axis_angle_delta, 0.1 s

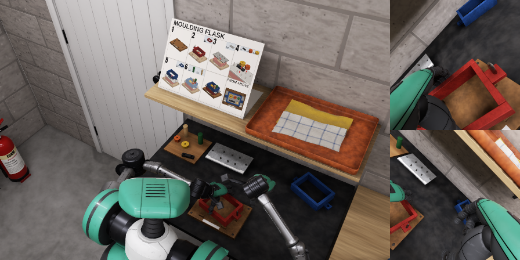R 403 -218 1085, 0 0 -100, 99 16 0, 32, tips 15 14 124, 15 79 125, 6 44 74, -10 40 66, -21 39 60. L 441 -51 862, 0 -1 -100, -97 26 0, 96, tips 15 8 123, 21 -116 117, 4 -116 119, -13 -115 117, -28 -110 97. Base. Camera -335 -487 2186, 58 41 -70, 54 -84 -4

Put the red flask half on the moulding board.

right position: 0.0 0.0 0.0; gripper: 3.2; thumb: 0.0 0.0 0.0; index: 0.0 0.0 0.0; middle: 0.0 0.0 0.0; ring: 0.0 0.0 -0.1; little: 0.0 0.0 0.0
left position: 0.0 0.0 -1.0; rotation: 0.04 -0.03 1.00 9.5; gripper: 9.4; thumb: -0.1 -2.4 0.3; index: 0.0 1.1 0.4; middle: 0.1 0.8 0.2; ring: 0.0 0.4 0.1
base: 0.0 0.0 0.0
